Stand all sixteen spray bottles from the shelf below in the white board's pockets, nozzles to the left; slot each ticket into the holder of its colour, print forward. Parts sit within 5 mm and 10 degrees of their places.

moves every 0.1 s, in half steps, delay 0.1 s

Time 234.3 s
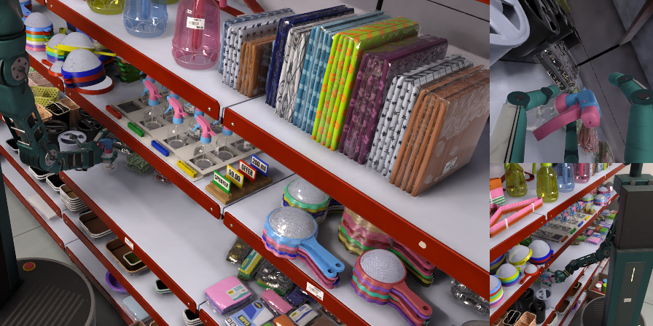C534 R399798701540524588584452475074t500472653i563537652m471517654e370739595

Rt500502500m506497499
Rm506497499
Rm506497499
Rt500501500m506497499
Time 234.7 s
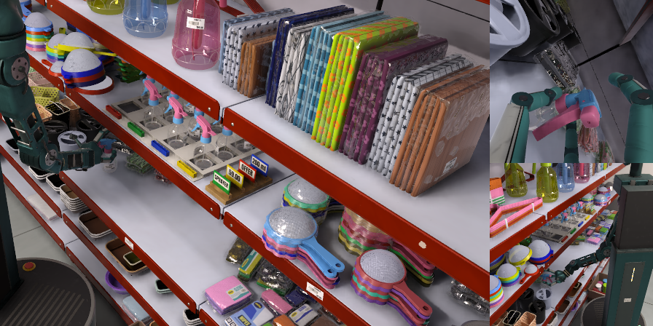C534 R399798701540524588584452475069t500474653i563537652m476514654e370739595

Rt500502499
Rt500504499m505497499
R499498497t500505498
R489488481500502500500t500506498
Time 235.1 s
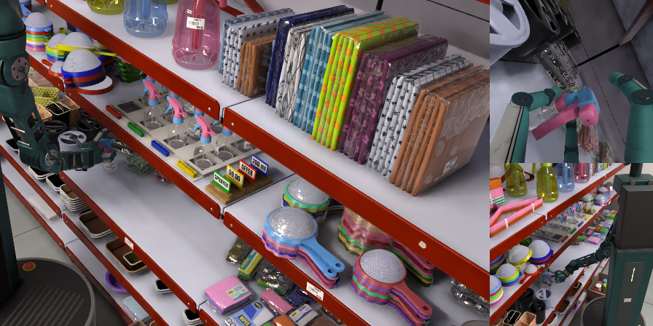C534 R399798701540524588584452475068t500474653i563537652m477513654e369739594

R477474460500506500500
R462458435498512499500
R457442419499516497500
R454434411501516498500
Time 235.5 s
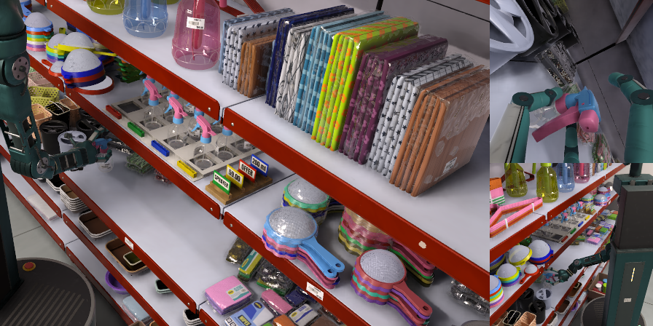C534 R393792691545525586582451471067t500475652i563537652m476514655e362742576

R458432411502516501500
R460434412502514501500
R462432413500514500500
R470426419500514500500
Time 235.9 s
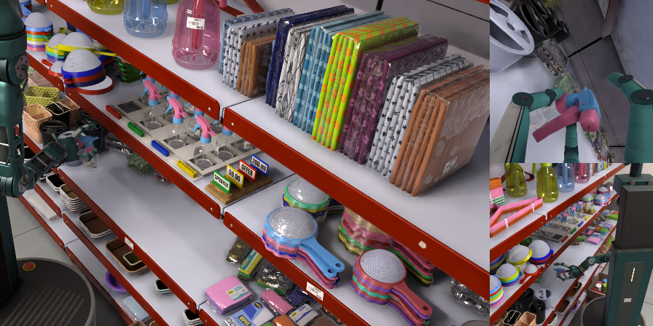C534 R385778673554525580579451463067t500475652i563537652m476514655e358740553

R482416427500518500500
R496404445500524500500
R509392462500530500500
R518388477499536502500
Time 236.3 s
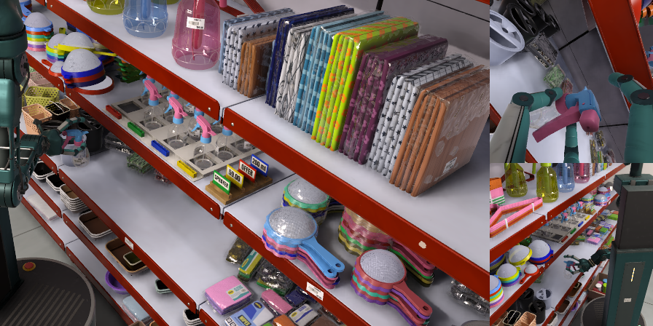C534 R382760658564526572573451453067t500475652i563537652m476514655e364736543

R519390487499540502500
R519396493500542500500
R517402497501544498500
R514408498501544498500
